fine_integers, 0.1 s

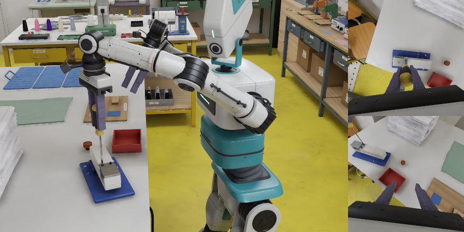R 389 -216 201, 52 16 -84, 29 -96 0, 66. L 549 162 225, 0 0 -100, 35 -94 0, 29. Base. Camera 646 1449 791, -23 -89 -39, -97 26 -1
38889,-21588,20126,-29024,-4352,-8564,6556,54938,16199,22506,30887,5612,24,2883,0,0,0

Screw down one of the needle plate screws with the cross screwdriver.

38907,-21597,20109,-29024,-4349,-8560,6556,54964,16294,22506,28559,13044,32,998,1,3,5
